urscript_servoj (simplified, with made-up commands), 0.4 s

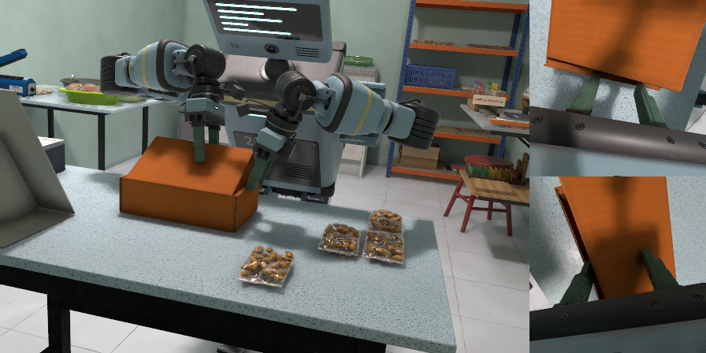R joints 141 23 -82 95 90 -87 -16, 587 -37 120, 25 18 -95, 97 -4 24, 66. L joints 134 29 -79 86 101 -86 -31, 601 82 87, 0 -32 -95, -100 -1 0, 49. Torso joints 172. Base. Camera 1616 370 382, -93 -25 -26, -28 96 8
right: servoj([2.4608, 0.3995, -1.4351, 1.6543, 1.5667, -1.5147, -0.2844])
right: rq_move(101)
left: servoj([2.3337, 0.5021, -1.3790, 1.5031, 1.7699, -1.5067, -0.5377])
left: rq_move(141)
set_torso([0.172])
set_base([0.000, 0.000, 0.0000])

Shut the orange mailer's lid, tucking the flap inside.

right: servoj([2.4560, 0.4212, -1.4658, 1.7411, 1.5469, -1.4794, -0.2192])
right: rq_move(34)
left: servoj([2.3267, 0.5024, -1.3891, 1.5092, 1.7601, -1.5044, -0.5327])
